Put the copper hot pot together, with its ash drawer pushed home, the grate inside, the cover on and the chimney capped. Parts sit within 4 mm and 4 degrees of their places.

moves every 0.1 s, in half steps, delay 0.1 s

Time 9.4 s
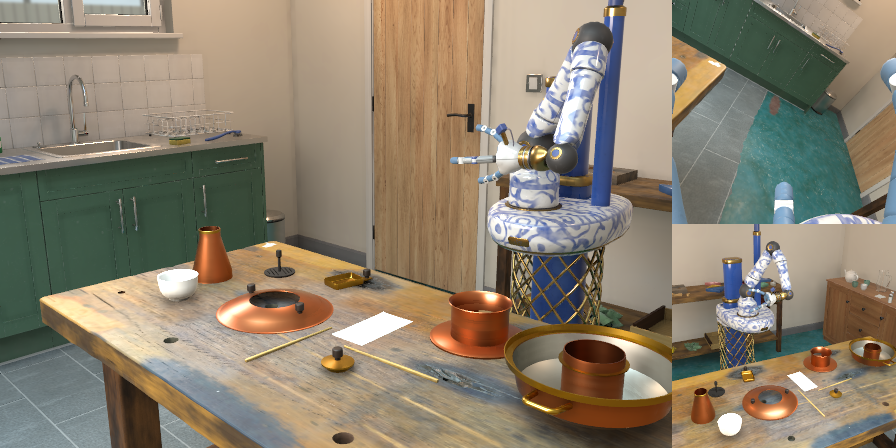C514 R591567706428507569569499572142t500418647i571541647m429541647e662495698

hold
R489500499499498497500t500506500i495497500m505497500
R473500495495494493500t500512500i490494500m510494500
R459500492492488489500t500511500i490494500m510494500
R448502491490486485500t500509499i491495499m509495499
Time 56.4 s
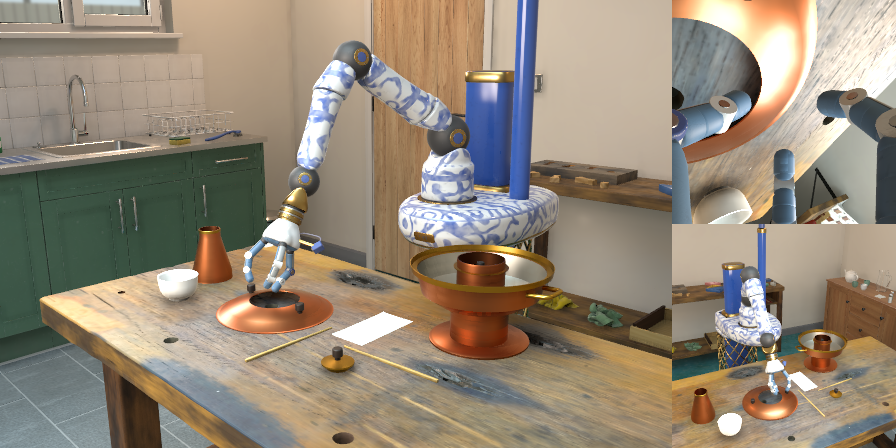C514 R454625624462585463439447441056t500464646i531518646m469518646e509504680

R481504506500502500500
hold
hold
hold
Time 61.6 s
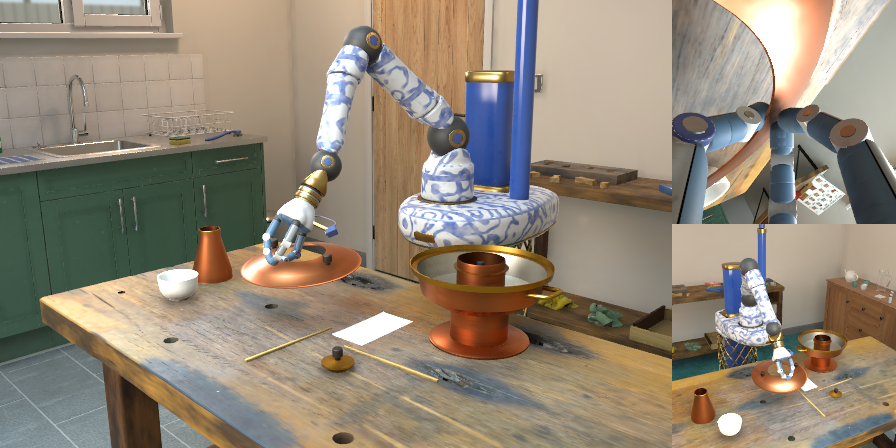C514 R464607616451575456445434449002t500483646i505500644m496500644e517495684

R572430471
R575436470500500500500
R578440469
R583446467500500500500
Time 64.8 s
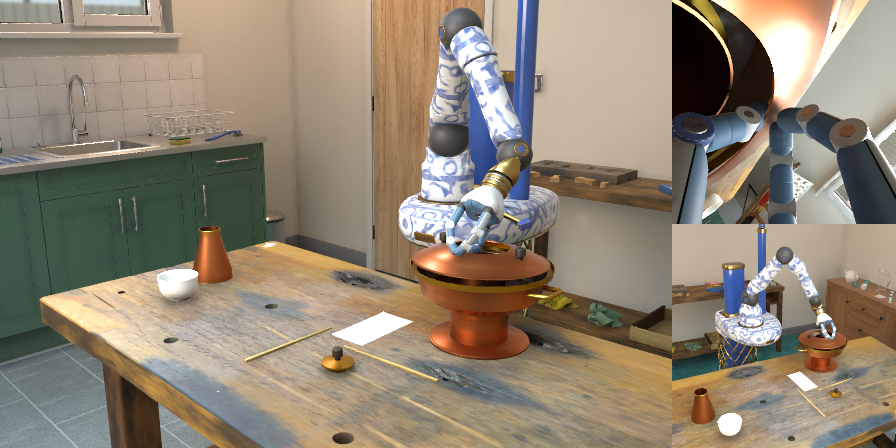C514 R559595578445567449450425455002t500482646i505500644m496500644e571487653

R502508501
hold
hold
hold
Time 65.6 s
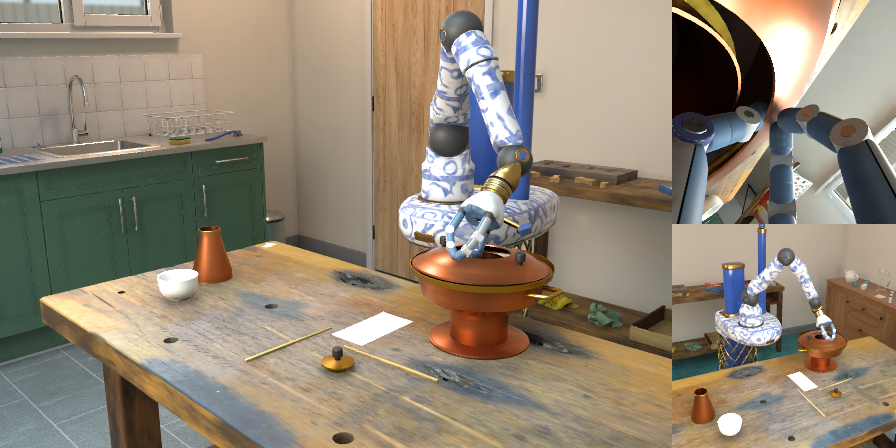C514 R560596578445566449451425456003t500482646i506501644m495501643e571488652

R501496503t500496501
R504496502t500497500
R506496506i504503501
R509496509t500504498
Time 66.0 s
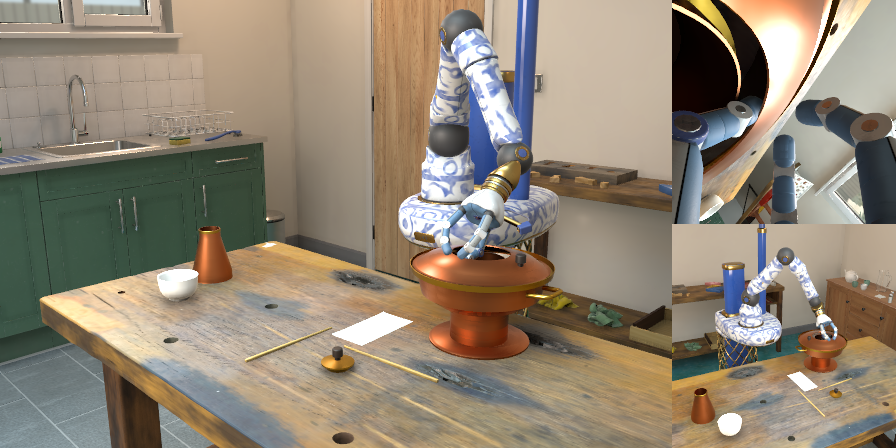C514 R560596579445566449451425456027t500475648i517509647m483510646e571488652

R510496510t500505498
R510496510t500506498
R510496510t500506498
R510494510t500506498
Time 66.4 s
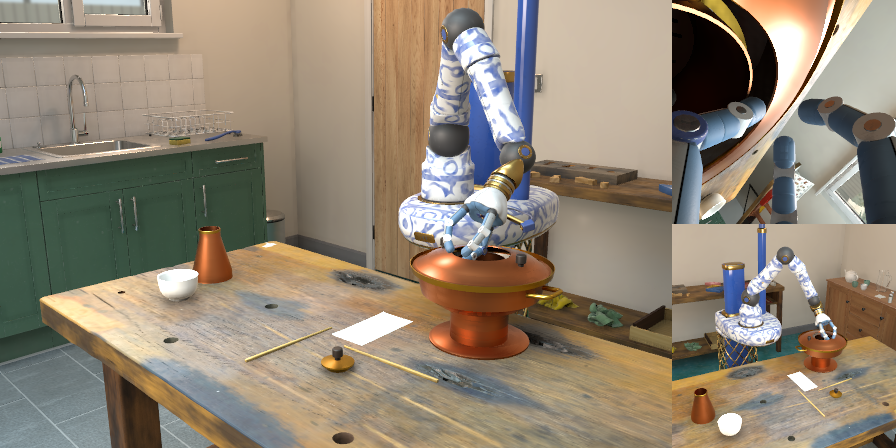C514 R562595581445566449451425456027t500477647i518510647m482511647e572487653

R509486509t500501500
R507476508t500499501
R505462507t500498501
R502450501
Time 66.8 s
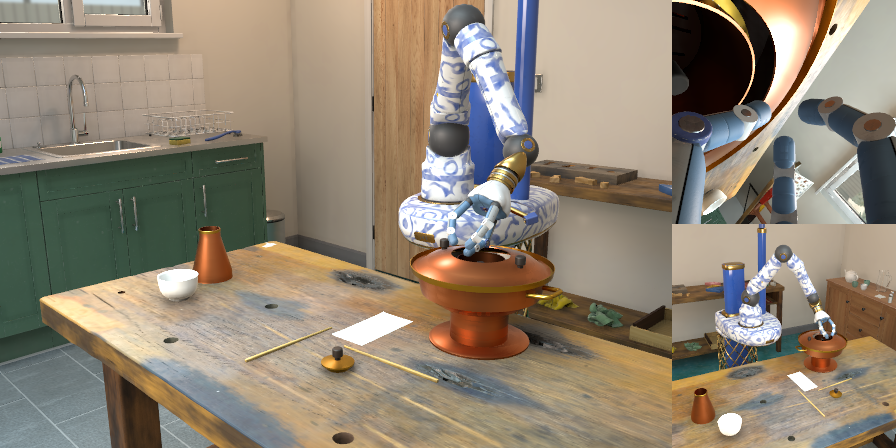C514 R564590583445567449450425455026t500480647i518510647m482511647e573484658

R500456500
R500468500
R501482498
hold
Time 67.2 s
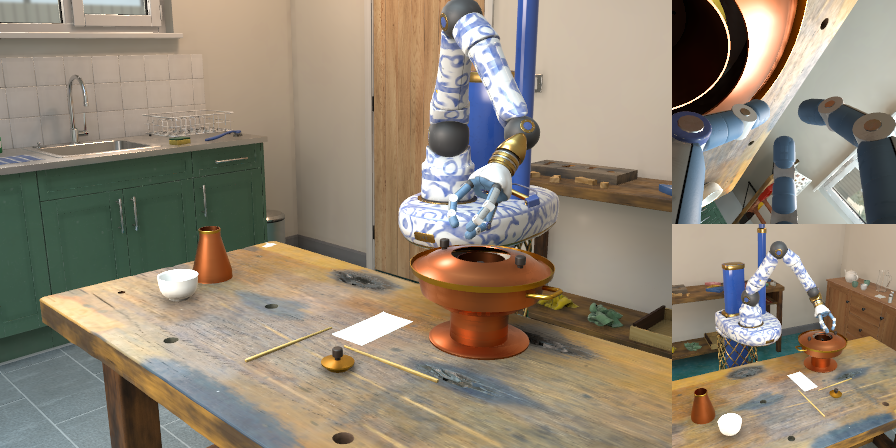C514 R564583583445567449450426455026t500479647i518510647m482511647e573481662

hold
hold
hold
R483486502499504497500t500497500i502501500m498501500
R462474507498508495500t500492500i507504500m493504500
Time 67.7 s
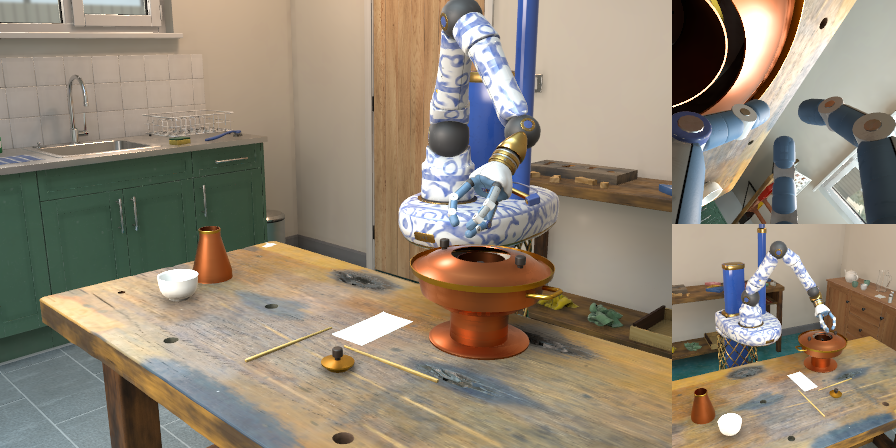C514 R563581583445567450449426456027t500478647i519511647m482511647e572480664

R438472523498512492500t500487500i511507500m488506500
R420476539498516490500t500484500i515509500m485508500
R412484551499518488500t500482500i516509500m484509500
R408492558498518487500t500485500i514508500m486508500
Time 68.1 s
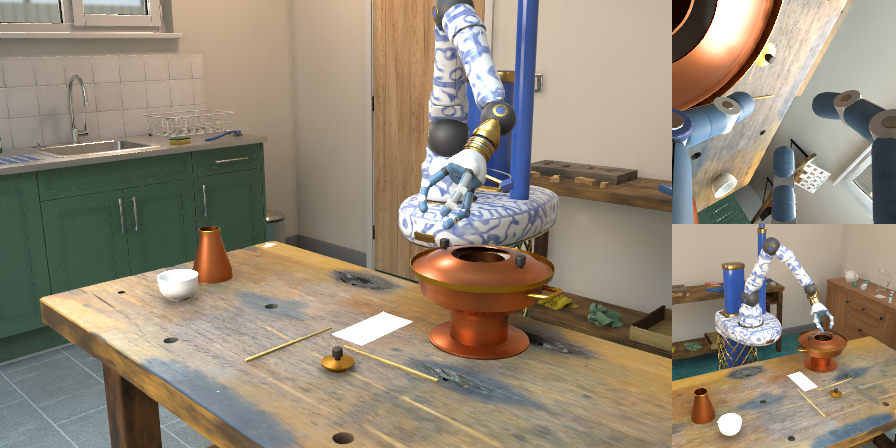C514 R549577589445570454441429462055t500464647i530518647m469517647e569476672

R409496560497520489500
R411498561498520490500m495503500
R413502562499520488500t500498500
R413506565499520488500
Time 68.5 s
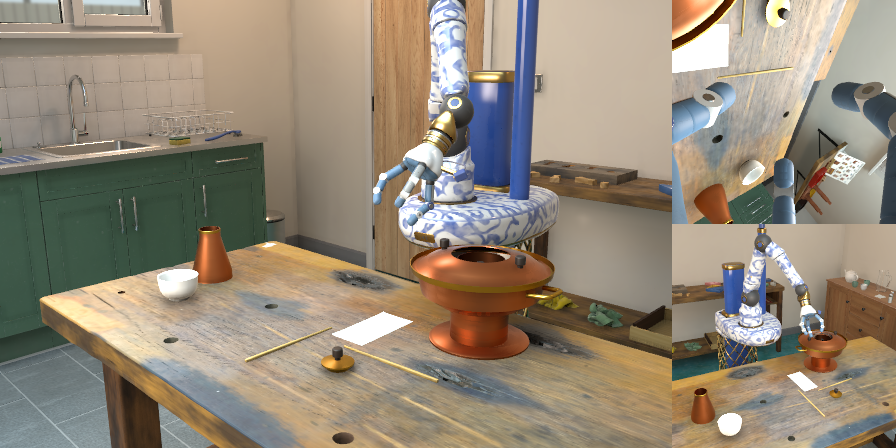C514 R528576602445574461430434472080t500452647i541524647m458524647e567472683

R412508567498518487500
R413508565497518489500
R415508566498520490500
R415510566498520490500
